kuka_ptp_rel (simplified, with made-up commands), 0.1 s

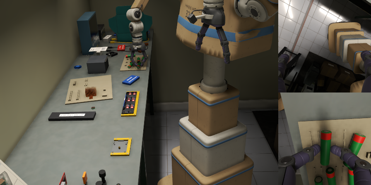R joints 71 96 -120 107 -41 -11 131, 140 -547 21, 0 0 -100, 81 -59 0, 17, tips 0 -16 146, 0 18 146. L joints 155 47 -121 134 -75 43 -99, 260 303 375, 0 0 -100, 0 -100 0, 126, tips 0 75 146, 0 -74 147. Torso joints 626. Base. Camera 853 1050 730, -35 -81 -46, -90 43 -8

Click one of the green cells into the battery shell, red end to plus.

R: GRIP(1.0)
